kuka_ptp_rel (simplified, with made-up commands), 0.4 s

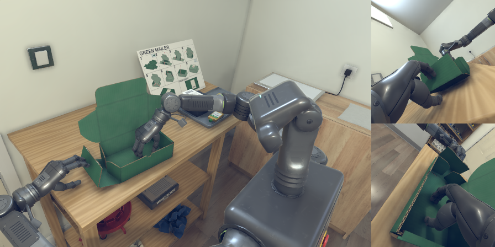R joints 101 32 -89 84 109 -59 -34, 559 -44 878, 4 1 -100, 16 99 1, 42, tips 15 18 124, 23 75 125, 6 75 125, -10 41 67, -21 39 60. L joints 68 32 -33 42 140 -91 -87, 608 205 903, 5 -86 -51, -3 51 -86, 52, tips 15 -13 124, 24 -80 125, 6 -80 125, -10 -41 66, -21 -39 59. Torso joints 181. Base. Camera 10 451 1531, 50 -66 -56, -75 -65 9

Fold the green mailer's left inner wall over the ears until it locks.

R: PTP_REL {A1 0.18, A2 0.01, A3 0.06, A4 0.04, A5 0.03, A6 -0.10, A7 0.09}
R: GRIP(40.6)
R: SET_thumb({thumb_x 0.2, thumb_y 1.2, thumb_z 0.1})
L: PTP_REL {A1 -2.95, A2 0.16, A3 -0.63, A4 7.87, A5 0.91, A6 6.18, A7 1.42}
L: GRIP(52.0)
SET_torso({t1 -1.1})
